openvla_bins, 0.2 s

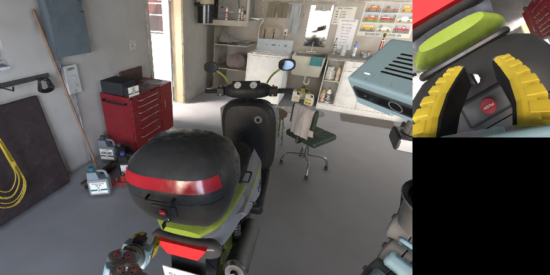R -189 339 824, 11 5 99, -95 -28 12, 29. Base. Camera 1659, 2 -88 -47

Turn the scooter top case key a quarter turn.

135 117 128 124 146 108 78 128 128 128
